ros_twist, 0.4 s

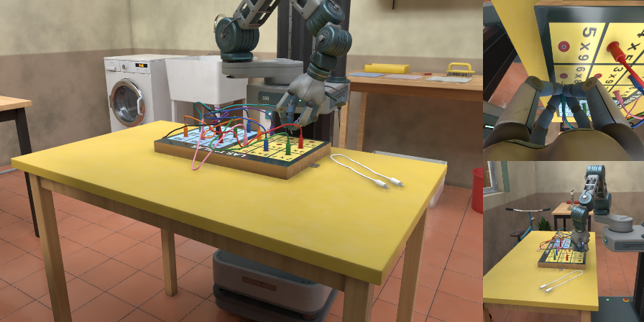R 327 135 77, -5 -44 -90, 64 -71 31, 11, tips 0 -13 154, 9 0 152, 0 17 156, -18 0 156. Base. Camera 1447 556 349, -84 -44 -31, -46 89 -1

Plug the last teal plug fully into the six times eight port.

twist: {linear: {x: 0.006, y: 0.003, z: -0.017}, angular: {x: 0.00, y: 0.00, z: 0.00}}
gripper: {position: 0.000}
thumb: {thumb_x: 0.000, thumb_y: 0.000, thumb_z: 0.000}
index: {index_x: 0.000, index_y: 0.000, index_z: 0.000}
middle: {middle_x: 0.000, middle_y: 0.000, middle_z: 0.000}
ring: {ring_x: 0.000, ring_y: 0.000, ring_z: 0.000}
cmd_vel: {linear: {x: 0.000, y: 0.000}, angular: {z: 0.000}}
